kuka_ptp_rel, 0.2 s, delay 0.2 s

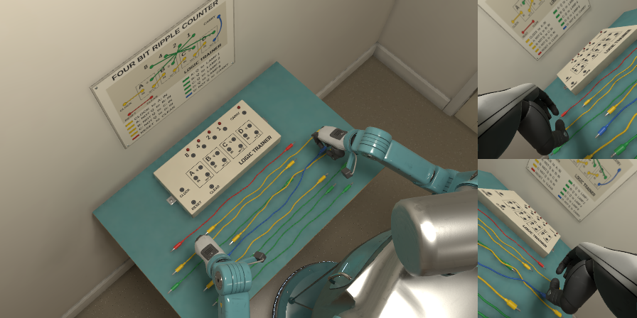R joints 4 20 -18 130 4 -90 27, 396 -200 157, 0 0 -100, 100 -1 0, 4, tips 18 33 106, 18 61 108, 6 43 74. L joints 6 38 -21 130 16 -82 38, 396 241 157, 0 0 -100, -100 1 0, 4, tips 18 -33 107, 18 -60 107, 6 -44 74. Torso joints 412. Base. Camera 182 342 1387, 28 -26 -93, -68 -73 0

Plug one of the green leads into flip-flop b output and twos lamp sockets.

R: PTP_REL {A1 0.00, A2 -0.20, A3 0.26, A4 0.93, A5 -0.24, A6 -0.45, A7 -0.25}
R: GRIP(4.0)
L: PTP_REL {A1 -0.15, A2 -0.07, A3 0.62, A4 0.98, A5 -0.09, A6 -0.49, A7 -0.15}
L: GRIP(4.1)
SET_torso({t1 -18.5})
